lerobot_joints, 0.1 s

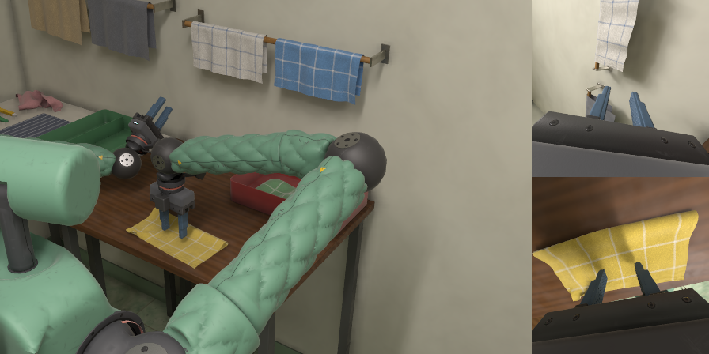R joints 109 9 -105 107 -75 74 -84, 598 199 33, -1 0 -100, -4 -100 0, 50. L joints 100 70 -111 113 -51 -62 40, 852 446 226, 84 2 54, 54 1 -84, 35. Torso joints 456. Camera -357 -710 903, 73 48 -48, 56 -83 2
{"right_j1.pos": 109.4, "right_j2.pos": 8.8, "right_j3.pos": -104.6, "right_j4.pos": 106.9, "right_j5.pos": -74.6, "right_j6.pos": 73.9, "right_j7.pos": -84.2, "right_grip.pos": 45, "left_j1.pos": 99.8, "left_j2.pos": 70.4, "left_j3.pos": -111.1, "left_j4.pos": 113.3, "left_j5.pos": -50.6, "left_j6.pos": -61.5, "left_j7.pos": 39.5, "left_grip.pos": 32, "t1.pos": 455.5}

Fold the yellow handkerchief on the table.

{"right_j1.pos": 108.8, "right_j2.pos": 8.7, "right_j3.pos": -105.1, "right_j4.pos": 107.0, "right_j5.pos": -75.4, "right_j6.pos": 73.4, "right_j7.pos": -83.9, "right_grip.pos": 45, "left_j1.pos": 99.0, "left_j2.pos": 69.5, "left_j3.pos": -110.7, "left_j4.pos": 112.1, "left_j5.pos": -52.8, "left_j6.pos": -63.2, "left_j7.pos": 41.1, "left_grip.pos": 32, "t1.pos": 455.6}
